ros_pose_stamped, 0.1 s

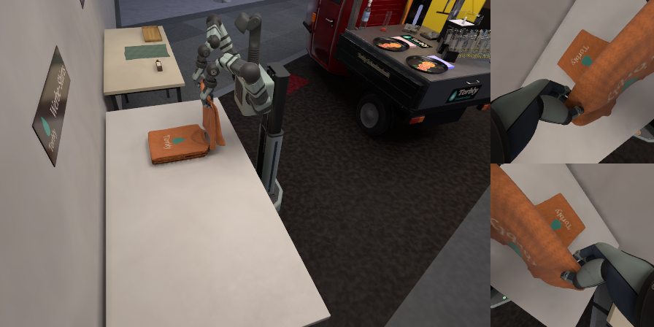R 319 -98 344, -41 0 -91, 91 1 -41, 3, tips 13 32 104, 21 47 105, 3 47 105, -11 43 102. L 317 103 343, -43 0 -90, -90 -1 43, 2, tips 16 -34 103, 22 -49 105, 4 -49 104, -10 -47 102. Base. Camera 602 1462 1196, -25 -69 -68, -95 31 5
right_pose: {position: {x: 0.3191, y: -0.0978, z: 0.3439}, orientation: {x: -0.689, y: -0.694, z: 0.149, w: 0.146}}
right_gripper: {position: 0.0026}
right_thumb: {thumb_x: 0.0132, thumb_y: 0.0321, thumb_z: 0.1040}
right_index: {index_x: 0.0211, index_y: 0.0474, index_z: 0.1051}
right_middle: {middle_x: 0.0027, middle_y: 0.0473, middle_z: 0.1053}
right_ring: {ring_x: -0.0112, ring_y: 0.0427, ring_z: 0.1022}
left_pose: {position: {x: 0.3172, y: 0.1028, z: 0.3433}, orientation: {x: 0.693, y: -0.687, z: -0.153, w: 0.155}}
left_gripper: {position: 0.0023}
left_thumb: {thumb_x: 0.0156, thumb_y: -0.0340, thumb_z: 0.1034}
left_index: {index_x: 0.0223, index_y: -0.0492, index_z: 0.1054}
left_middle: {middle_x: 0.0039, middle_y: -0.0486, middle_z: 0.1045}
left_ring: {ring_x: -0.0104, ring_y: -0.0472, ring_z: 0.1017}
base: {forward: 0.0000, left: 0.0000, turn_left: 0.000}

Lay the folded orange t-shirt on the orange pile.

right_pose: {position: {x: 0.3437, y: -0.0976, z: 0.3409}, orientation: {x: -0.691, y: -0.696, z: 0.141, w: 0.140}}
right_gripper: {position: 0.0000}
right_thumb: {thumb_x: 0.0169, thumb_y: 0.0606, thumb_z: 0.0894}
right_index: {index_x: 0.0162, index_y: 0.0311, index_z: 0.0972}
right_middle: {middle_x: 0.0041, middle_y: 0.0385, middle_z: 0.1010}
right_ring: {ring_x: -0.0092, ring_y: 0.0376, ring_z: 0.1000}
left_pose: {position: {x: 0.3412, y: 0.1032, z: 0.3404}, orientation: {x: 0.695, y: -0.689, z: -0.145, w: 0.148}}
left_gripper: {position: 0.0000}
left_thumb: {thumb_x: 0.0164, thumb_y: -0.0604, thumb_z: 0.0892}
left_index: {index_x: 0.0165, index_y: -0.0325, index_z: 0.0980}
left_middle: {middle_x: 0.0034, middle_y: -0.0424, middle_z: 0.1011}
left_ring: {ring_x: -0.0105, ring_y: -0.0445, ring_z: 0.1009}
